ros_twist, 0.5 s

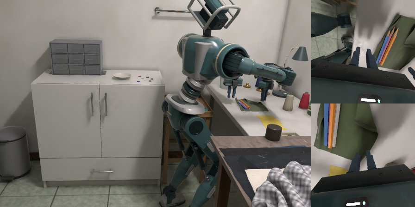R 476 -37 821, 0 0 -100, 93 36 0, 19. L 289 56 828, 0 -1 -100, 95 -30 0, 19. Base. Camera -842 -1400 1416, 36 87 -35, 93 -37 4

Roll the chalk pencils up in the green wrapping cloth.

right_twist: {linear: {x: -0.006, y: 0.066, z: -0.004}, angular: {x: -0.01, y: 0.01, z: 0.72}}
right_gripper: {position: 0.023}
left_twist: {linear: {x: 0.019, y: 0.092, z: -0.005}, angular: {x: 0.00, y: 0.00, z: 0.00}}
left_gripper: {position: 0.019}
cmd_vel: {linear: {x: 0.000, y: 0.000}, angular: {z: 0.000}}
